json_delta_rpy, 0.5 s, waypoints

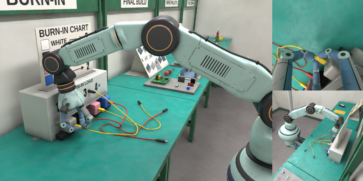R 556 -127 822, -24 2 -97, 87 -43 -23, 14, tips 0 -17 131, 13 3 134, -14 3 134. Base. Camera 351 603 1254, 1 -93 -36, -100 -2 3

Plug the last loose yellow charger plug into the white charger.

{"arm": {"position": {"x": 9.2, "y": -3.3, "z": 0.4}, "rotation": {"roll": -0.5, "pitch": -0.5, "yaw": 0.0}, "grip": 0.00, "thumb": {"thumb_x": 0.0, "thumb_y": 4.5, "thumb_z": -2.1}, "index": {"index_x": -12.0, "index_y": -2.4, "index_z": -7.3}, "middle": {"middle_x": 13.3, "middle_y": -1.8, "middle_z": -7.5}}}
